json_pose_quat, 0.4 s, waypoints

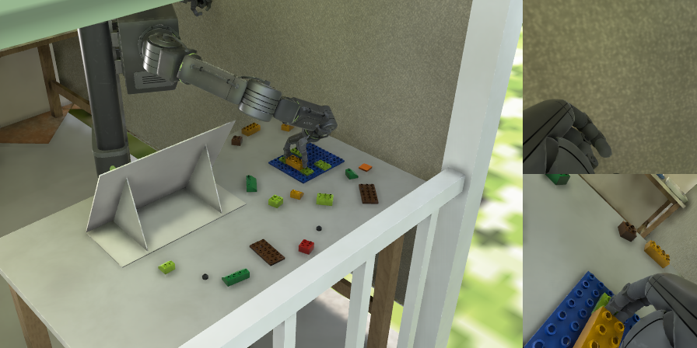R 462 -210 30, 1 -1 -100, -48 88 -1, 58, tips 13 3 105, 20 73 105, 5 73 105, -9 35 47, -18 35 43. L 299 559 273, 31 15 -94, -85 -39 -34, 9, tips 14 -24 91, 14 -55 92, 5 -37 62, -8 -34 56, -18 -33 50. Base. Camera -37 -1831 1077, 19 82 -55, 97 -23 0
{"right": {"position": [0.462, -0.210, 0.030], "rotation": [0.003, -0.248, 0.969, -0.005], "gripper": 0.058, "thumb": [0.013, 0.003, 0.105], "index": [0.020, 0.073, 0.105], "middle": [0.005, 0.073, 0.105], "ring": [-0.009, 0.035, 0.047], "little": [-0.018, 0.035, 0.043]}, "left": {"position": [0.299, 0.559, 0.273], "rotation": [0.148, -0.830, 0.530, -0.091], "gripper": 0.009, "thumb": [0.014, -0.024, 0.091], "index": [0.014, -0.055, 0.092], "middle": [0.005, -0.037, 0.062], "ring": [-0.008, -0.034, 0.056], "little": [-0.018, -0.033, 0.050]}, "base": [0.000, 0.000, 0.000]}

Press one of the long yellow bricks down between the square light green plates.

{"right": {"position": [0.461, -0.210, 0.018], "rotation": [0.003, -0.248, 0.969, -0.006], "gripper": 0.043, "thumb": [0.015, 0.036, 0.100], "index": [0.019, 0.056, 0.104], "middle": [0.005, 0.057, 0.102], "little": [-0.018, 0.034, 0.043]}, "left": {"position": [0.300, 0.559, 0.272], "rotation": [0.147, -0.829, 0.532, -0.093], "gripper": 0.008, "index": [0.015, -0.054, 0.092], "middle": [0.005, -0.037, 0.061], "ring": [-0.008, -0.034, 0.055]}, "base": [0.000, 0.000, 0.001]}
